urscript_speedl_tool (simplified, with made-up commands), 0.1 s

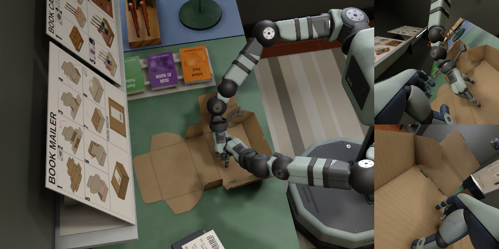R 26 1640 951, 0 100 -2, 10 -2 -99, 52, tips 17 -7 103, 13 79 106, 5 37 63, -9 33 55. L 53 1479 867, -20 95 25, 51 31 -80, 29, tips 13 -11 90, 13 -68 91, 6 -37 63, -8 -34 55. Base. Camera 1653, -6 83 55, 100 7 0

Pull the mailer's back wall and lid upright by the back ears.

right: speedl(in_tool([0.000, 0.000, 0.000, 0.00, 0.00, 0.00]), a=5)
right: rq_move(98)
right: set_thumb([0.000, 0.000, 0.000])
right: set_index([0.000, 0.000, 0.000])
right: set_middle([0.000, 0.000, 0.000])
right: set_ring([0.000, 0.000, 0.000])
left: speedl(in_tool([-0.169, 0.007, 0.102, -0.11, -0.20, 0.63]), a=5)
left: rq_move(164)
left: set_thumb([0.000, 0.000, 0.000])
left: set_index([0.000, 0.000, 0.000])
left: set_middle([0.000, 0.000, 0.000])
left: set_ring([0.000, 0.000, 0.000])
set_base([0.000, 0.000, 0.00])
